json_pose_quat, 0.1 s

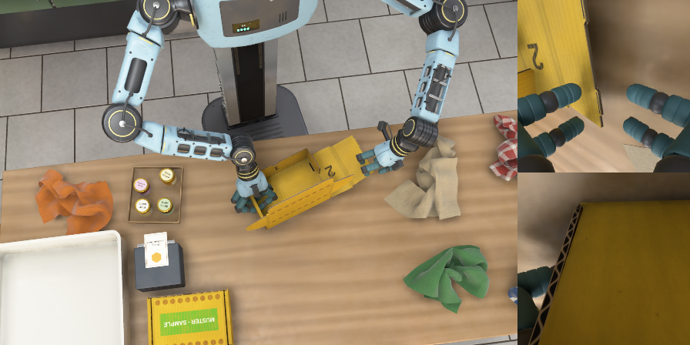R 490 -119 7, 50 4 -86, -11 99 -2, 4, tips 19 -16 107, 19 4 106, -19 4 107, -19 -16 108. L 474 216 32, 0 -44 -90, -2 90 -44, 36, tips 18 26 111, 19 -26 111, -19 -26 111, -19 27 111. Base. Camera 863 -200 1411, -32 7 -94, 27 96 -2
{"right": {"position": [0.490, -0.119, 0.007], "rotation": [0.261, -0.055, 0.964, 0.007], "gripper": 0.004, "thumb": [0.019, -0.016, 0.107], "index": [0.019, 0.004, 0.106], "middle": [-0.019, 0.004, 0.107], "ring": [-0.019, -0.016, 0.108]}, "left": {"position": [0.474, 0.216, 0.032], "rotation": [0.000, 0.009, -0.974, 0.225], "gripper": 0.036, "thumb": [0.018, 0.026, 0.111], "index": [0.019, -0.026, 0.111], "middle": [-0.019, -0.026, 0.111], "ring": [-0.019, 0.027, 0.111]}, "base": [0.000, 0.000, 0.000]}

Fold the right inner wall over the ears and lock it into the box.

{"right": {"position": [0.485, -0.117, 0.006], "rotation": [0.262, -0.004, 0.965, -0.004], "gripper": 0.000, "thumb": [0.019, -0.009, 0.102], "index": [0.019, -0.005, 0.098], "middle": [-0.019, -0.008, 0.097], "ring": [-0.019, -0.002, 0.098]}, "left": {"gripper": 0.037, "thumb": [0.019, 0.027, 0.111], "middle": [-0.019, -0.027, 0.111]}, "base": [0.000, 0.000, -0.001]}
